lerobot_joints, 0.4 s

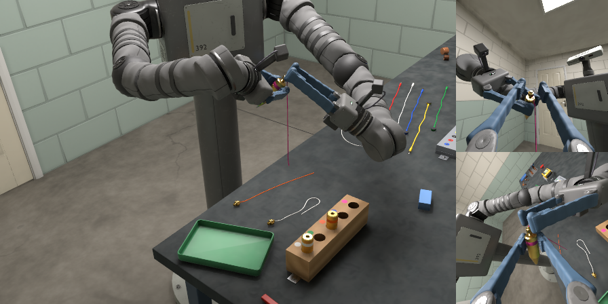R joints 83 11 -57 48 -103 135 -91, 552 23 1156, -57 67 -47, 79 28 -55, 17. L joints 64 15 -57 43 -131 -131 135, 572 55 1189, -48 -66 59, -86 50 -14, 30. Camera 1484 -338 1594, -83 21 -52, 28 96 -8
{"right_j1.pos": 82.6, "right_j2.pos": 10.8, "right_j3.pos": -56.9, "right_j4.pos": 48.1, "right_j5.pos": -103.2, "right_j6.pos": 135.4, "right_j7.pos": -90.5, "right_grip.pos": 14, "left_j1.pos": 64.3, "left_j2.pos": 15.3, "left_j3.pos": -57.2, "left_j4.pos": 42.7, "left_j5.pos": -131.2, "left_j6.pos": -130.6, "left_j7.pos": 134.7, "left_grip.pos": 24}

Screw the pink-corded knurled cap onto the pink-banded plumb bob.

{"right_j1.pos": 88.2, "right_j2.pos": 10.0, "right_j3.pos": -63.4, "right_j4.pos": 44.8, "right_j5.pos": -106.8, "right_j6.pos": 141.0, "right_j7.pos": -85.8, "right_grip.pos": 0, "left_j1.pos": 79.9, "left_j2.pos": 27.0, "left_j3.pos": -73.7, "left_j4.pos": 53.5, "left_j5.pos": -153.9, "left_j6.pos": -113.3, "left_j7.pos": 129.2, "left_grip.pos": 24}
